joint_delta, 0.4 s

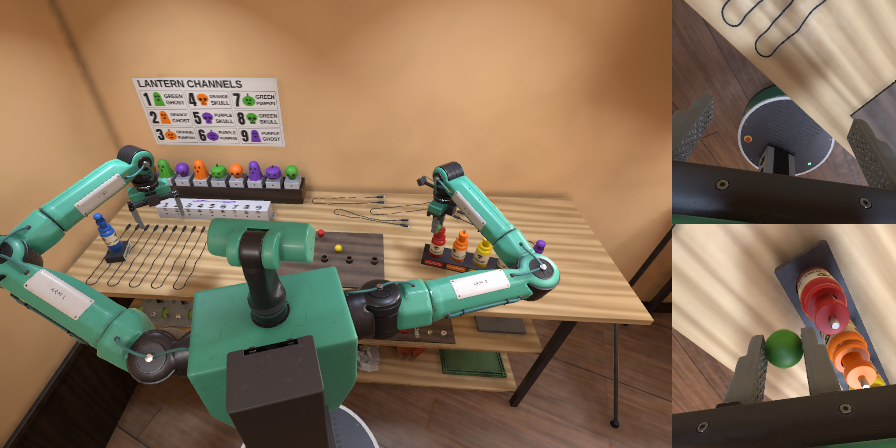R joints 78 94 -62 109 -84 106 158, 413 -573 196, -1 0 -100, 62 -79 -1, 28. L joints 126 52 -106 98 -67 99 -118, 558 308 303, 0 0 -100, 29 -96 0, 110. Torso joints 553. Base. Camera -415 -48 1010, 74 -15 -65, -22 -97 -2

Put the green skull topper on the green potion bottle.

R538564478382473527532472 L499500499500499499500500 T501 B500500500
